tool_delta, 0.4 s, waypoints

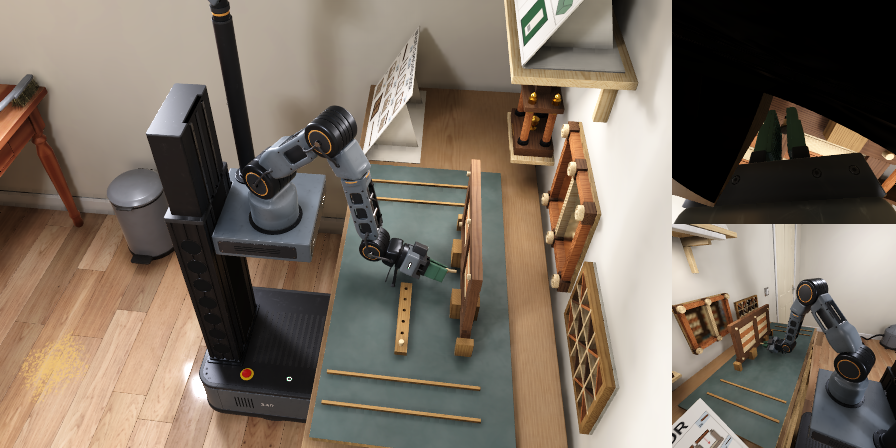R 234 1258 1034, 91 29 -31, 13 50 86, 11. Base. Camera 1322, -2 72 70, 100 3 0

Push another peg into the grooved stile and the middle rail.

R495500513499501499495 B500500500
